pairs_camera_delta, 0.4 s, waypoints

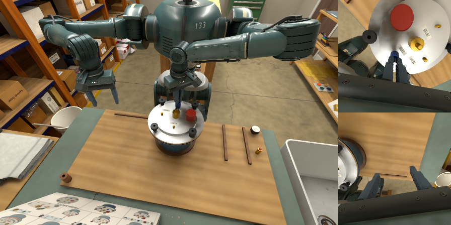R -241 -42 597, 1 68 73, -99 13 -10, 70. L 38 -56 673, 1 68 73, -87 37 -34, 8. Base. Camera 676, -1 -68 -74

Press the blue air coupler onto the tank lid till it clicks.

R: position x=+0 y=+2 z=-1 rotation rx=+0.1 ry=+0.0 rz=+0.0 | L: position x=+1 y=+11 z=+11 rotation rx=+0.4 ry=+0.0 rz=-0.2 grip=-8 | base forward=+0 left=+0 turn_left=+0.0
